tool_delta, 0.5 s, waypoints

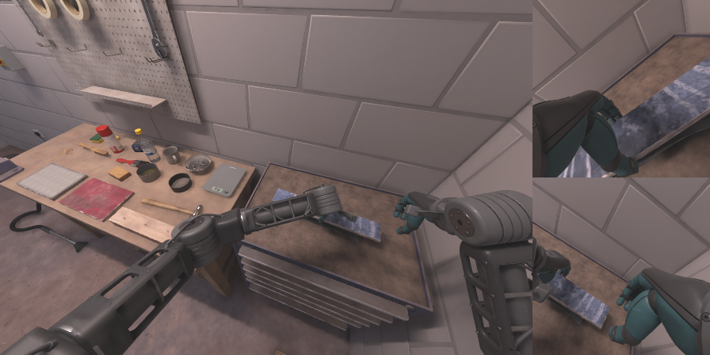R 359 427 237, 0 100 0, 41 0 91, 36, tips 15 21 124, 21 72 125, 4 72 125, -13 72 122. L 226 600 378, 0 100 0, -43 0 -90, 67, tips 15 -6 125, 21 -87 125, 4 -88 125, -13 -87 122. Base. Head 24 47. Camera 745, 0 73 68, 100 0 0

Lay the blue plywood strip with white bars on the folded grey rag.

R500500500500500500501t500499500i500500500m500500500r500500500 L516493534501500500485t500478499i500512500m500506499r500503500 B500500500 E499500
